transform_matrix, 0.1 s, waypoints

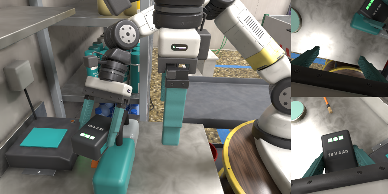R 671 71 184, 20 54 -82, 94 -33 1, 72. L 507 174 336, 0 0 -100, 0 -100 0, 110. Camera 536 468 537, 3 -86 -50, -100 -5 2
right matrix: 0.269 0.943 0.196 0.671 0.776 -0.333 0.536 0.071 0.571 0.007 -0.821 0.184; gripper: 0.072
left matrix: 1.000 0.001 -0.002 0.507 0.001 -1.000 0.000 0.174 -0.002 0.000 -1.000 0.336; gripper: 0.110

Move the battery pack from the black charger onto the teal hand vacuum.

right matrix: 0.149 0.984 0.102 0.651 0.806 -0.181 0.564 0.073 0.573 -0.002 -0.819 0.190; gripper: 0.062
left matrix: 1.000 0.001 -0.001 0.507 0.001 -1.000 0.001 0.175 -0.001 -0.001 -1.000 0.336
